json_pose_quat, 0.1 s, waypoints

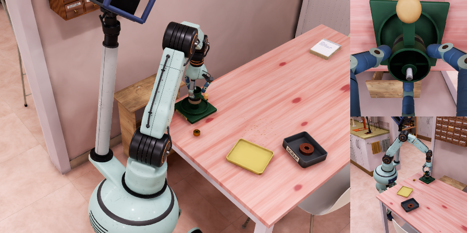R 403 254 854, 0 0 -100, -86 51 0, 56, tips 0 -35 146, 32 18 146, -31 17 147. Base. Camera -628 -840 2056, 48 57 -67, 77 -64 0
{"arm": {"position": [0.403, 0.254, 0.854], "rotation": [0.002, 0.497, -0.868, 0.000], "gripper": 0.056, "thumb": [0.000, -0.035, 0.146], "index": [0.032, 0.018, 0.146], "middle": [-0.031, 0.017, 0.147]}, "base": [0.000, 0.000, 0.000]}

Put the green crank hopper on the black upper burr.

{"arm": {"position": [0.403, 0.254, 0.865], "gripper": 0.061, "thumb": [0.000, -0.039, 0.146], "index": [0.034, 0.019, 0.146], "middle": [-0.034, 0.019, 0.147]}}
